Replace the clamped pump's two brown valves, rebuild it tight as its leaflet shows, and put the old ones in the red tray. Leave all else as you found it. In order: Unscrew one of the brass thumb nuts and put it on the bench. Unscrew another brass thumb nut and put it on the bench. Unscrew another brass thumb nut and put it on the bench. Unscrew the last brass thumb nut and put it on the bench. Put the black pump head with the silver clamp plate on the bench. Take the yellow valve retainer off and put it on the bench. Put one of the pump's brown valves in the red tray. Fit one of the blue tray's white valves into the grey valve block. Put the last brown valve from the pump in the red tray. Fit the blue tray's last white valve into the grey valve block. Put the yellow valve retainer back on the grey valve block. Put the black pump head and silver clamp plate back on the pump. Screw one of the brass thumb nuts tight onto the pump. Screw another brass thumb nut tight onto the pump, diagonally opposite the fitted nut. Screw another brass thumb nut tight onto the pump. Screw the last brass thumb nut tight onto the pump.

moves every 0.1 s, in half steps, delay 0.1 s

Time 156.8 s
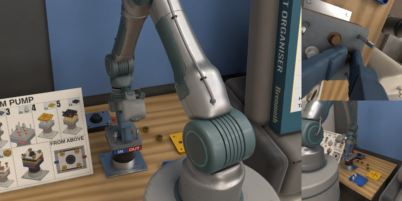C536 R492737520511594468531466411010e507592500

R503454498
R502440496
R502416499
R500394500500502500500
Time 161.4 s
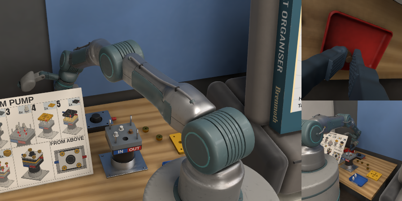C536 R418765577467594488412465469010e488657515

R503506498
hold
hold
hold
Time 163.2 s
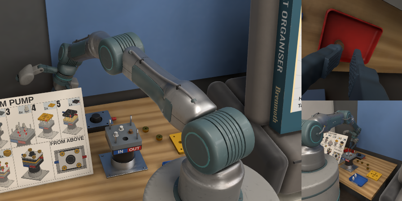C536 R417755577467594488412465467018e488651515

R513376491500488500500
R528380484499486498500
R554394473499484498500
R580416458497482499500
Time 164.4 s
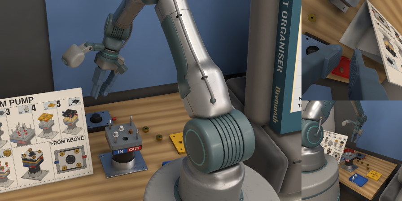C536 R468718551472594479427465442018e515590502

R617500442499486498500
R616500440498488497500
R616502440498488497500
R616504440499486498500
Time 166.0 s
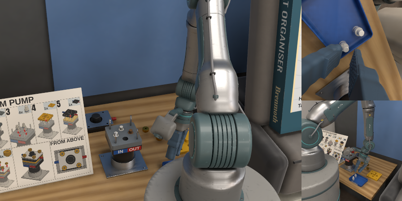C536 R530757519482594470452465420018e543602518

hold
R499498498
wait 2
R498498497
R496500498
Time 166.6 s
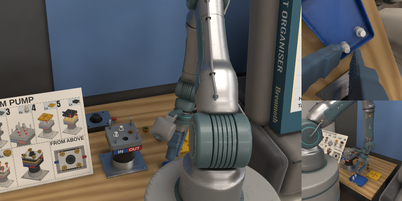C536 R530757520482594470452465419018e543603518

hold
R497498499
hold
hold
R498508494
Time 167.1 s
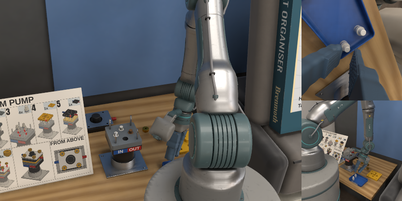C536 R529757520482594470452465419018e542603518

R497520492
R496526491
R496526491
R497522492
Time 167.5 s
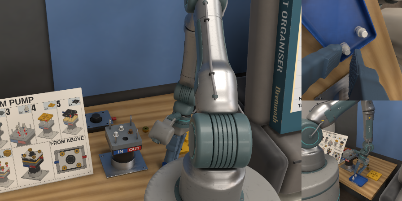C536 R529761519482594470452465419018e541606520

R497518492502500499496
R497510495
R498506497
R499504498
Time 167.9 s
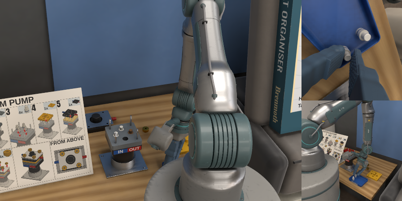C536 R528765518483594471452466419014e541610522

R501504497
hold
hold
hold
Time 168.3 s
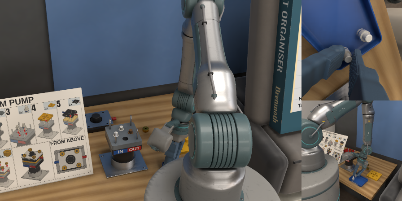C536 R528766518483594471452466419014e541611523

R499498498500500500495
hold
hold
hold
hold
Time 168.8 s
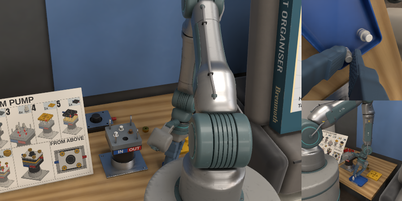C536 R528766518483594471452466419011e541611523

hold
R501482497
R501466497
R500450496500494500500
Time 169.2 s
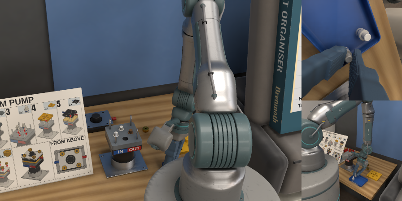C536 R528764518483594471452466419011e541610522

R500436496500488500500
R501412497500478500500
R501390497498472501500
R498376497497466499500
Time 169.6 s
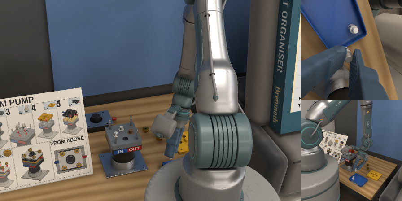C536 R528749518486594469462466414011e540598515

R492374495499464498500
R472382497499460498500
R445396500497456499500
R412426504497456499500
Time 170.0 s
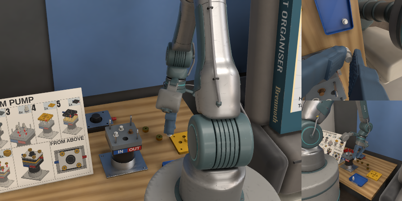C536 R524723518495594466487466407011e537579497

R389458505497458499500
R379486504497462499500
R386504504497466499500
R413518501498470501500
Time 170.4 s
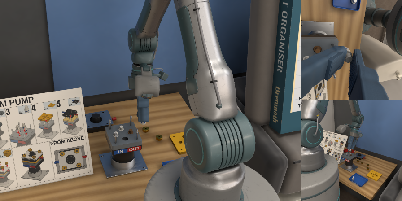C536 R502716519506594465514465408011e523577490

R443530501499476503500
R474538500499484503500
R493542500499490503500
R502540499
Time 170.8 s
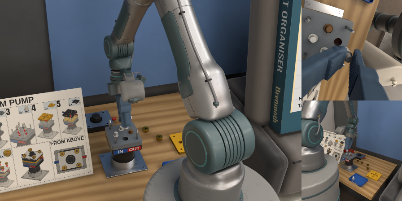C536 R491723520512593466529464411011e512583493

R503534498501498502500
R502528499
R502524499
R502514499
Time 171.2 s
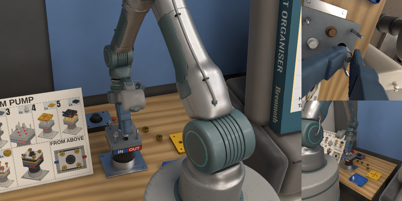C536 R491730520512593466531464412011e509588497

hold
hold
hold
hold
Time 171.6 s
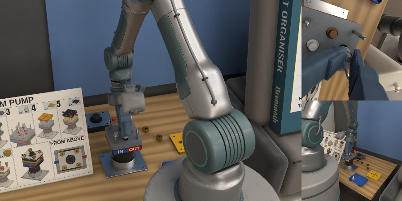C536 R491732519512593466531464412011e509589498

hold
hold
R504498500
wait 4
R501500497503500501500
